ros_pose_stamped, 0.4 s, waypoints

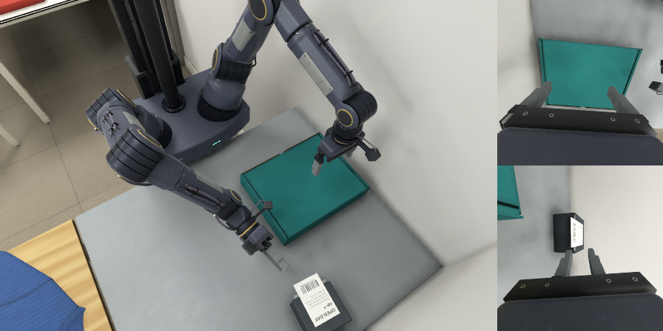R 658 5 115, 94 22 -27, 26 6 96, 30. L 512 267 227, 0 0 -100, 1 -100 0, 110. Base. Camera 781 -181 985, -43 27 -86, 52 85 0
right_pose: {position: {x: 0.6583, y: 0.0047, z: 0.1146}, orientation: {x: 0.495, y: 0.624, z: 0.474, w: 0.376}}
right_gripper: {position: 0.0301}
left_pose: {position: {x: 0.5120, y: 0.2668, z: 0.2271}, orientation: {x: 1.000, y: 0.004, z: 0.000, w: 0.000}}
left_gripper: {position: 0.1100}
base: {forward: 0.0000, left: 0.0000, turn_left: 0.000}

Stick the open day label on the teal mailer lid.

right_pose: {position: {x: 0.6863, y: 0.0225, z: 0.0819}, orientation: {x: 0.479, y: 0.603, z: 0.500, w: 0.396}}
left_pose: {position: {x: 0.5123, y: 0.2671, z: 0.2269}, orientation: {x: 1.000, y: 0.004, z: 0.000, w: 0.001}}
